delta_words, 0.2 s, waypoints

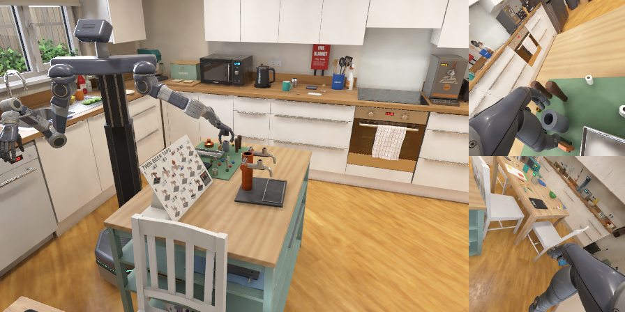R -1032 621 1380, 0 100 0, 20 0 -98, 96, tips 15 -12 123, 21 106 124, 4 106 125, -13 107 122, -28 104 102. L -58 797 1969, 0 100 0, -90 0 -43, 59, tips 15 -10 124, 24 -84 125, 6 -84 125, -9 -40 66, -21 -39 60. Base. Camera 877, 0 42 91, 100 0 0

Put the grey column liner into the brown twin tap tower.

R right 0 tipaway 0 L right 0 close 10t500494500i500505500m500505500r500500500l500500500 B500500500
